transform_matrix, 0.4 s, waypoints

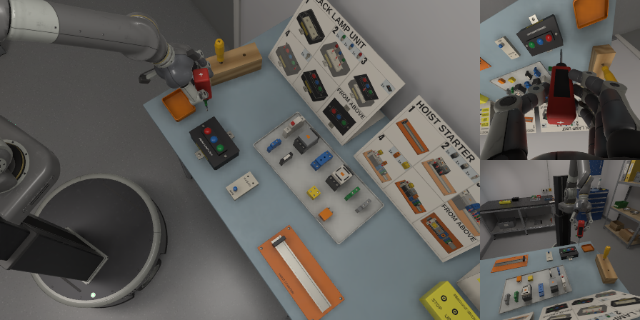R 542 -286 274, 30 -29 -91, 69 72 0, 36, tips 0 -28 175, 30 24 177, 0 31 178, -30 27 178. Camera 124 -696 1287, 28 18 -94, 56 -83 0
matrix: -0.654 0.694 0.301 0.542 0.633 0.720 -0.286 -0.286 -0.415 0.004 -0.910 0.274; gripper: 0.036; thumb: 0.000 -0.028 0.175; index: 0.030 0.024 0.177; middle: 0.000 0.031 0.178; ring: -0.030 0.027 0.178

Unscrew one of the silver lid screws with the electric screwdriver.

matrix: -0.644 0.709 0.287 0.515 0.648 0.705 -0.288 -0.286 -0.407 0.001 -0.913 0.252; gripper: 0.021; thumb: 0.000 -0.003 0.166; index: 0.030 0.012 0.173; middle: 0.000 0.010 0.172; ring: -0.030 0.012 0.173
